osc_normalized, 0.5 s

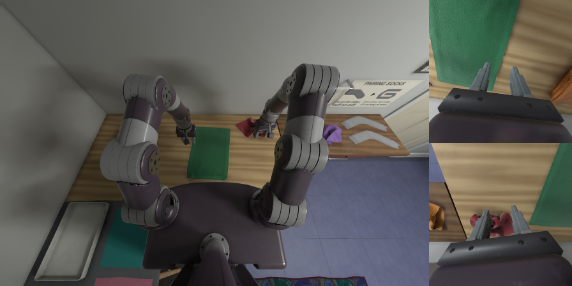R 449 -253 971, 1 -1 -100, -17 98 -1, 44. L 425 149 946, -1 -1 -100, -1 100 -1, 44. Base. Head 0 60. Camera 7 8 1650, 50 0 -87, 0 -100 1

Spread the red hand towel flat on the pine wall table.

[0.005, -0.013, -0.006, 0.004, 0.002, 0.000, 0.06, 0.005, -0.013, -0.001, 0.004, 0.002, 0.000, 0.07, 0.215, -0.745, 0.007, 0.000, 0.000]
